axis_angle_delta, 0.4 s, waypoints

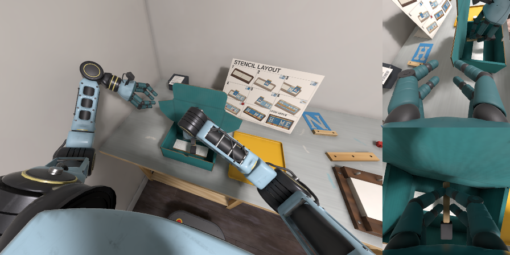R 450 120 88, 41 8 -91, 21 -98 1, 0, tips 19 -8 130, 19 5 131, -19 14 131, -19 -13 131. L 500 342 198, 35 -72 -61, -94 -27 -22, 27, tips 19 22 131, 19 -22 131, -19 -22 131, -19 22 131. Base. Camera 125 28 567, 59 20 -78, 32 -95 0

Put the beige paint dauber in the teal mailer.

right position: 0.1 0.3 -5.0; rotation: 0.95 0.03 0.32 0.6; thumb: 0.0 0.3 -0.1; index: 0.0 -0.3 -0.2; middle: 0.0 -0.4 -0.1; ring: 0.0 0.4 -0.2
left position: 0.0 -0.1 0.0; gripper: 2.8; thumb: 0.0 0.0 0.0; index: 0.0 0.0 0.0; middle: 0.0 0.0 0.0; ring: 0.0 0.0 0.0
base: 0.0 0.0 0.0
